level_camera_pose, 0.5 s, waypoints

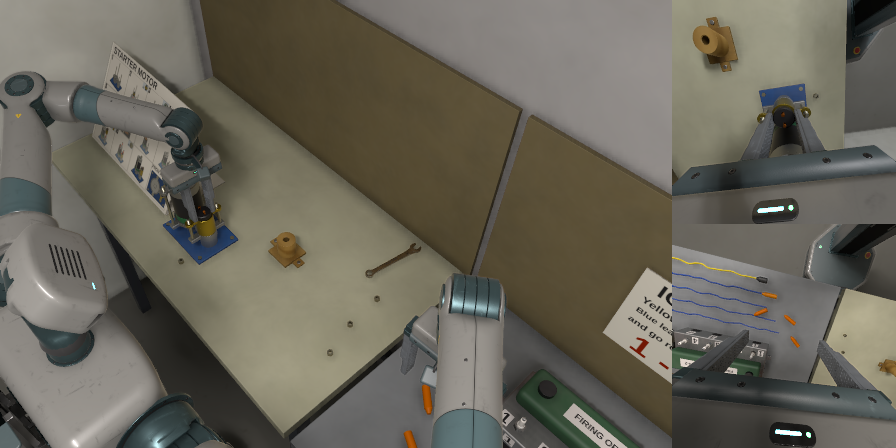R 173 886 406, 0 100 0, -72 0 69, 128. L -320 1079 964, 0 100 -1, -75 0 -66, 39. Base. Camera 1202, 0 76 65, 100 -1 0
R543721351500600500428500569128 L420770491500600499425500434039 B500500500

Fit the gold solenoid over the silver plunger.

L420770491500600499425500434054
